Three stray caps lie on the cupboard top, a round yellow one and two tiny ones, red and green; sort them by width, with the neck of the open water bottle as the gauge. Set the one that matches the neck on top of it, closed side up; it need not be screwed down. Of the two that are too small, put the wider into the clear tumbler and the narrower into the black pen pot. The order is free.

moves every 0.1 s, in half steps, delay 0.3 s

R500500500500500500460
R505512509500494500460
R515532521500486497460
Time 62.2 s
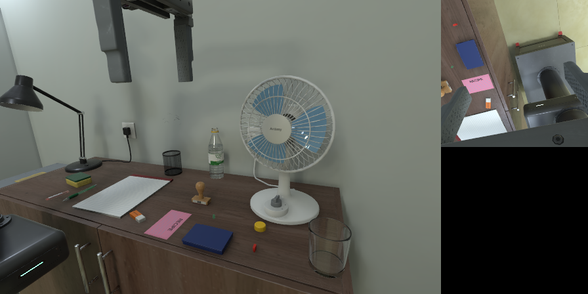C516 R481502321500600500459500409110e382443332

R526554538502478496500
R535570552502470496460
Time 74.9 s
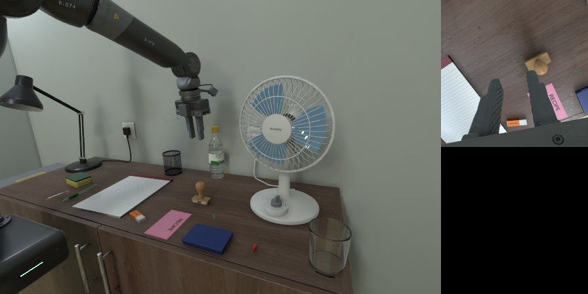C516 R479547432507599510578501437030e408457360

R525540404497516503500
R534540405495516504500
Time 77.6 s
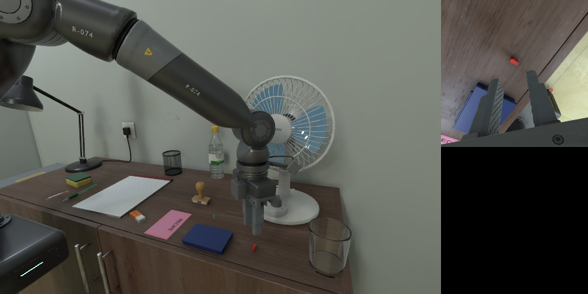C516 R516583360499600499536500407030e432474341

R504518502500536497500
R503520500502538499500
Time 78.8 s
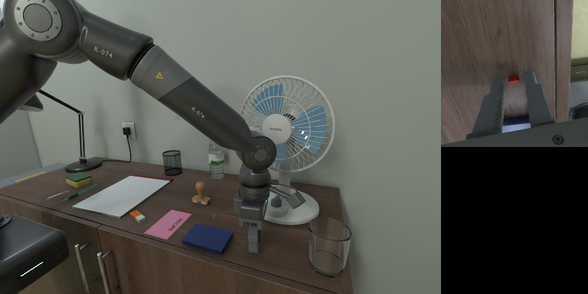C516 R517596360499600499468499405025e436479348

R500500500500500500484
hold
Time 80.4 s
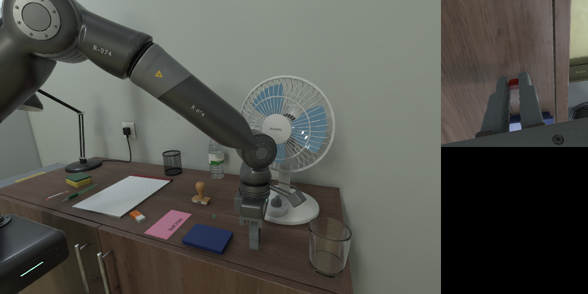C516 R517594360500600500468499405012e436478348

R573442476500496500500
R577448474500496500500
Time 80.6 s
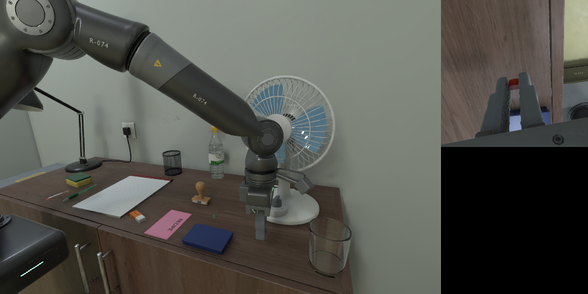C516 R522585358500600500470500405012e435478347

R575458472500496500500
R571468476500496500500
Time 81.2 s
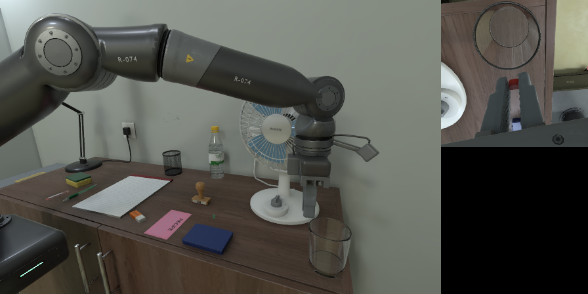C516 R545568350499600500475500403012e447493343

hold
hold
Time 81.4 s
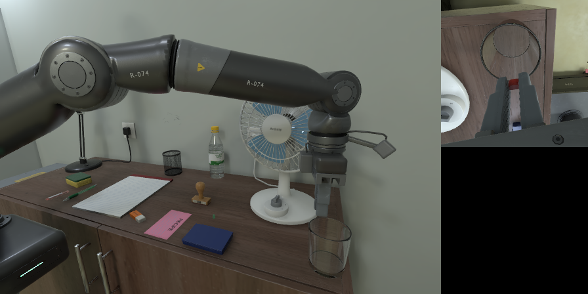C516 R549567348499600500476500403012e450500342

R509516498
R516534495
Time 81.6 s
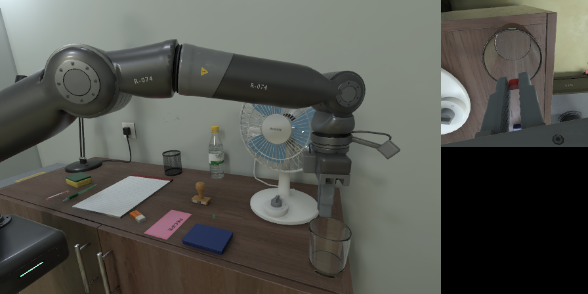C516 R550567348499600500476500403012e451501342

R513554494
R507562496500500497500
R503568500
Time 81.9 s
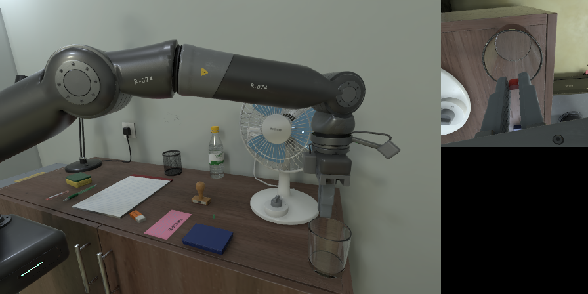C516 R551568348500600500476500403012e451502342

R500566500
R500558500
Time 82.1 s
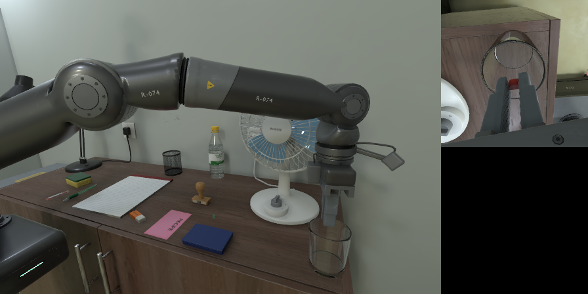C516 R552574347499600500476500403012e453507342

R500546500
R500536500
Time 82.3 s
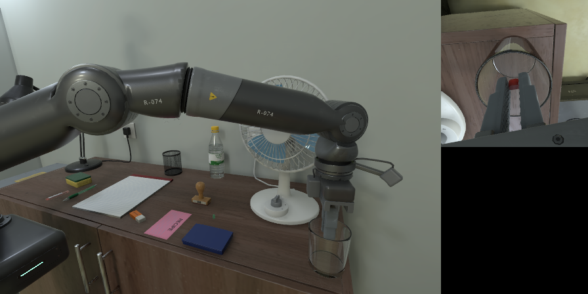C516 R553581347500600500476500403012e454508342

R499526498500500500510
R500512500500500500509
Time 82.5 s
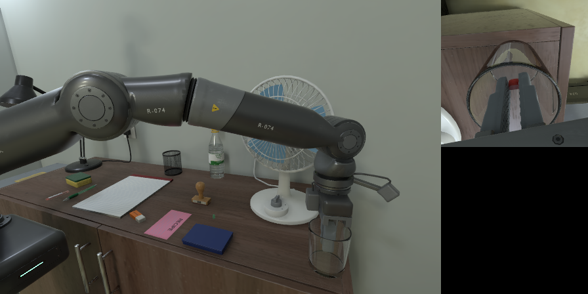C516 R553588347500600500476500403012e454510342

hold
hold
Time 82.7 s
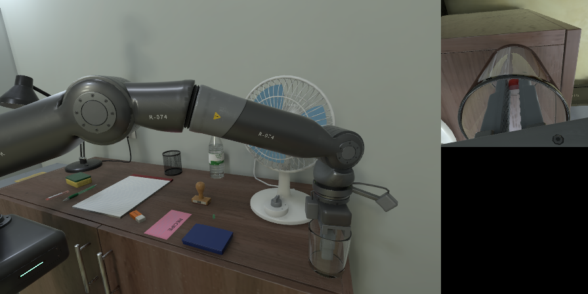C516 R553592347500600500476500403012e455512342

hold
hold
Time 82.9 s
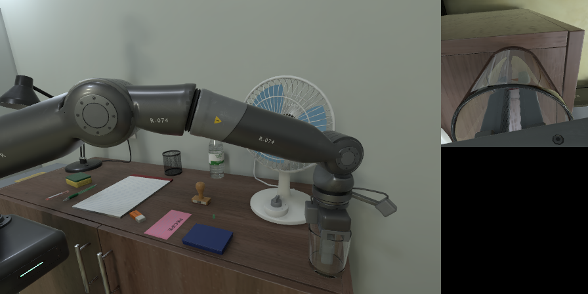C516 R553594347500600500476500403013e455513342

hold
hold
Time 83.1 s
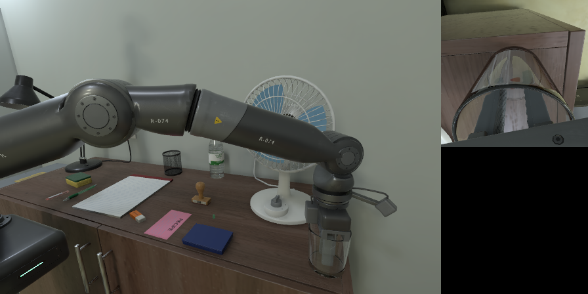C516 R553594347500600500476500403021e455513342

hold
hold
hold
R502500499
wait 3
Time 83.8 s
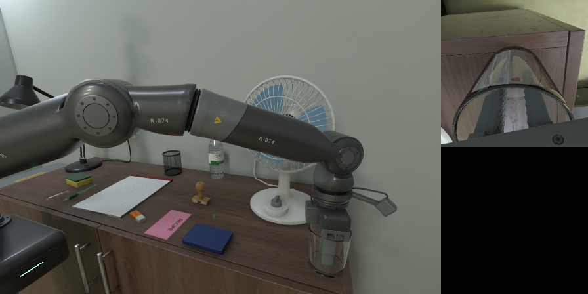C516 R553594347500600500476500403021e455513342

R500474500
R500446500
R500420500
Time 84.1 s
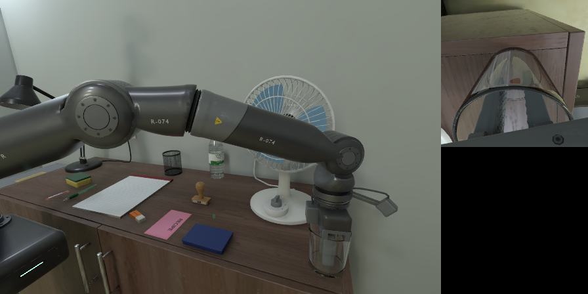C516 R553594347500600500476500403021e455513342

R497412500500500500508
R488422502
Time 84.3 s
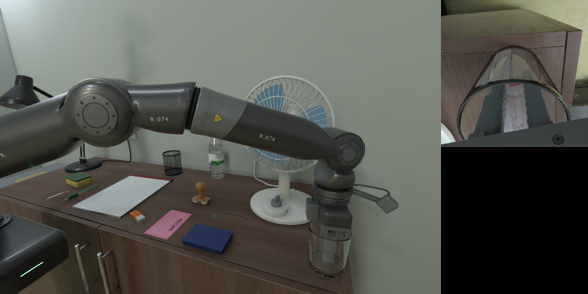C516 R553592347500600500476500403021e455512342

R475444505
R447464507
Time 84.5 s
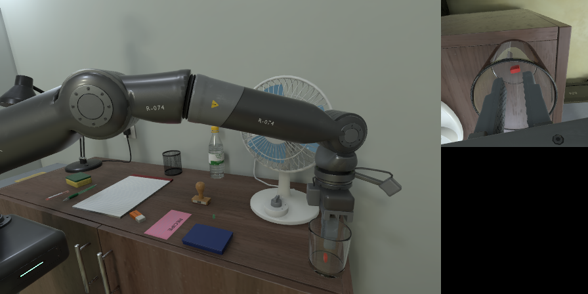C516 R553582347501600500476500403021e454509342

R417476506
R399488513
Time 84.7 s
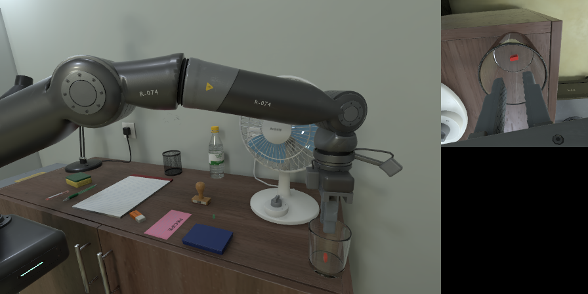C516 R551574347501600500476500403021e452505341

R393498520
R394506532
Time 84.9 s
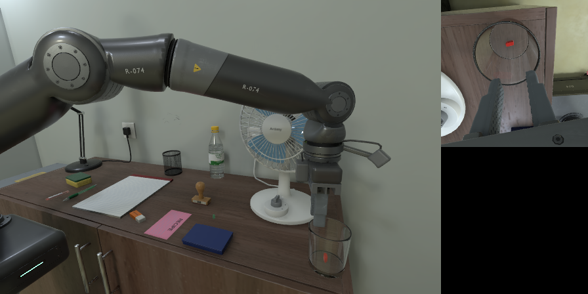C516 R545571348501600500476500403029e448496342

R399510541
R407516553
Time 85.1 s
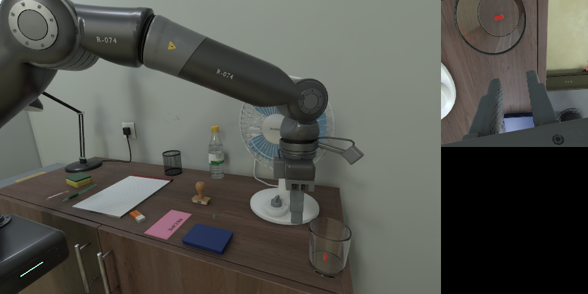C516 R536570349501600500476500403029e440483342

R413518564
R423522573
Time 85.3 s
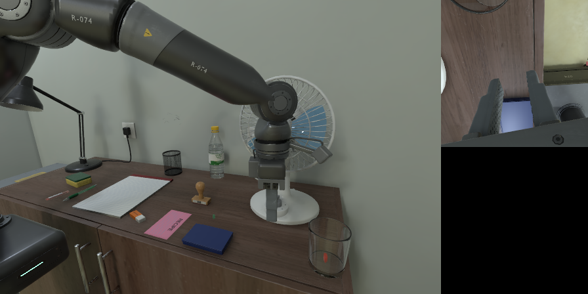C516 R522571354501600500476500403029e432474343

R431522580
R442524586
